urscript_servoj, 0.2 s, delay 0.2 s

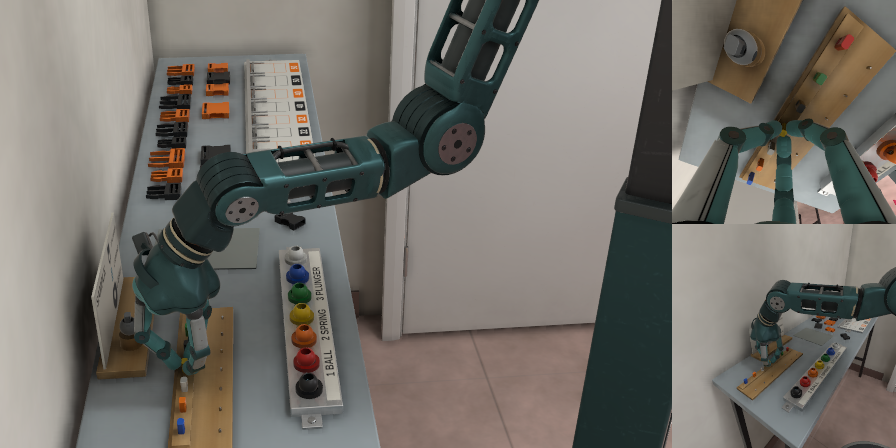R joints -53 15 78 -15 -56 -155, 373 347 33, 0 0 -100, -84 -54 0, 8, tips 0 -12 152, 11 6 152, -11 6 152. Torso joints 769. Base. Camera -186 1033 738, 39 -77 -51, -89 -46 0
servoj([-0.9215, 0.2663, 1.3615, -0.2687, -0.9768, -2.7129])
rq_move(241)
set_thumb([0.000, -0.012, 0.152])
set_index([0.011, 0.006, 0.152])
set_middle([-0.011, 0.006, 0.152])
set_torso([0.769])
set_base([0.000, 0.000, 0.0000])

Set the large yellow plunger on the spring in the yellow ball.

servoj([-0.9215, 0.2650, 1.3779, -0.2662, -0.9911, -2.7172])
rq_move(255)
set_thumb([0.000, -0.007, 0.150])
set_index([0.004, 0.002, 0.149])
set_middle([-0.006, 0.004, 0.150])
set_base([0.000, 0.000, 0.0002])
